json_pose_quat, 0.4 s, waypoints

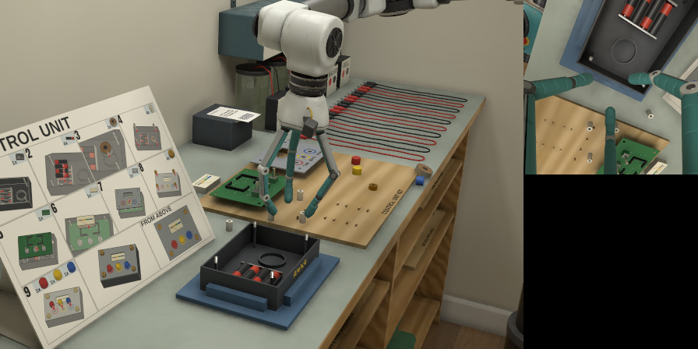R 449 115 103, 7 1 -100, 100 -3 7, 54, tips 0 -34 199, 29 17 200, -29 16 200. Base. Camera 45 1179 616, 37 -85 -37, -91 -41 5
{"arm": {"position": [0.449, 0.115, 0.103], "rotation": [0.023, 0.718, 0.695, 0.028], "gripper": 0.054, "thumb": [0.000, -0.034, 0.199], "index": [0.029, 0.017, 0.200], "middle": [-0.029, 0.016, 0.200]}, "base": [0.000, 0.000, 0.000]}

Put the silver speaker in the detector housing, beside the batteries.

{"arm": {"position": [0.404, -0.048, 0.102], "rotation": [0.049, 0.725, 0.685, 0.048], "gripper": 0.052, "thumb": [0.000, -0.033, 0.199], "index": [0.028, 0.016, 0.200], "middle": [-0.028, 0.016, 0.200]}}
